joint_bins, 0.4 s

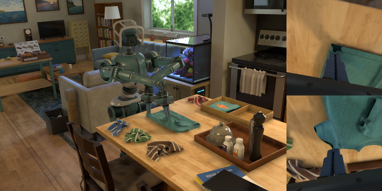R joints 103 17 -116 66 92 -63 50, 646 -127 100, 36 -4 -93, 2 100 -4, 4. L joints 98 3 -109 99 86 -62 97, 388 -93 43, 14 -16 -98, 2 99 -16, 2. Torso joints 459. Base. Camera 1938 -1211 843, -77 54 -33, 58 81 -5

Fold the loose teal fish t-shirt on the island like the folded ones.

130 93 123 116 118 122 159 8 129 157 125 152 118 152 126 2 128 128 128 128
